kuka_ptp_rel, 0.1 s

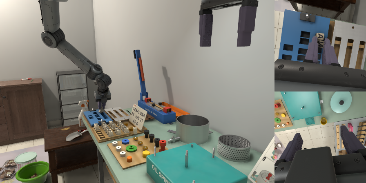R joints -27 118 4 127 -55 5 137, 339 -412 460, 0 0 -100, 0 -100 0, 94. L joints -6 41 -37 77 -13 -66 -37, 278 464 72, 1 50 -87, 100 -1 0, 16. Torso joints 733. Base. Camera -26 -740 455, 41 88 -23, 90 -43 -2

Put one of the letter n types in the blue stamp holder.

L: PTP_REL {A1 0.32, A2 -0.26, A3 -0.45, A4 -0.45, A5 0.31, A6 0.11, A7 -0.06}
L: GRIP(10.0)
